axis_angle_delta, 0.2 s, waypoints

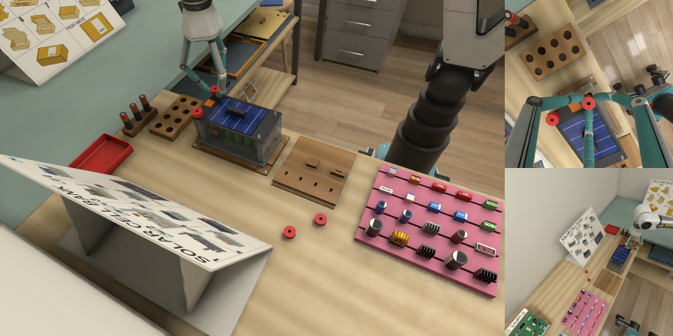R 386 -531 937, 0 0 -100, -50 87 0, 20, tips 0 -16 199, 14 8 199, -15 8 199. Base. Camera 872 -144 1409, -52 -32 -79, -45 89 -7

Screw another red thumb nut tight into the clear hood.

position: -0.1 0.0 -0.1; rotation: -0.55 -0.80 -0.23 0.1; gripper: 0.6; thumb: 0.0 0.7 -0.2; index: -1.0 -0.6 -0.3; middle: 1.0 -0.6 -0.3
base: 0.0 0.0 0.0
